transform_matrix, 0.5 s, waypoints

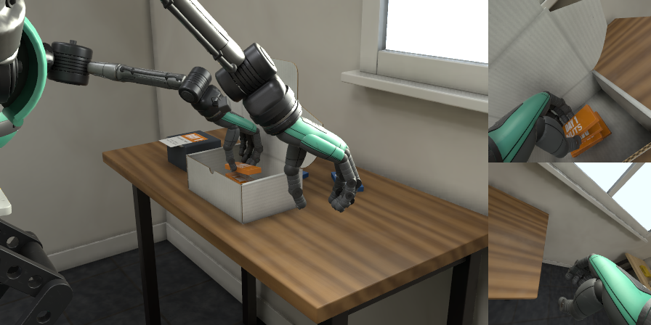R 440 -450 973, 0 1 -100, 90 -43 0, 34, tips 15 22 124, 21 72 125, 4 72 125, -13 73 122, -28 75 109. L 598 -3 867, 0 0 -100, -100 8 0, 31, tips 15 -21 124, 21 -67 125, 4 -67 125, -12 -62 122, -28 -64 109. Base. Camera -55 -1026 1298, 51 79 -33, 84 -55 -2
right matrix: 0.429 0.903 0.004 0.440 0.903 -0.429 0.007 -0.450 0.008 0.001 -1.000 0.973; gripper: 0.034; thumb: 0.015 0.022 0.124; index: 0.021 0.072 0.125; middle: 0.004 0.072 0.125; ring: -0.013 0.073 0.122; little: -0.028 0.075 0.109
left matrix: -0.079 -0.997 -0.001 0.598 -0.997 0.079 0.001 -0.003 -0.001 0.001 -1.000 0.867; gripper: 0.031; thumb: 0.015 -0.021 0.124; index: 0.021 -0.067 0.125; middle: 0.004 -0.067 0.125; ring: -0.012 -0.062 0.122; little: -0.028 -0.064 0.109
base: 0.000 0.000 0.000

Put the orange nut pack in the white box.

right matrix: 0.429 0.903 0.005 0.440 0.903 -0.429 0.007 -0.450 0.008 0.001 -1.000 0.974; middle: 0.004 0.071 0.125; little: -0.028 0.074 0.109
left matrix: -0.079 -0.997 0.001 0.598 -0.997 0.079 0.000 -0.003 0.000 -0.001 -1.000 0.850; gripper: 0.038; thumb: 0.015 -0.018 0.125; index: 0.021 -0.071 0.125; middle: 0.004 -0.071 0.125; ring: -0.012 -0.065 0.122; little: -0.028 -0.068 0.109
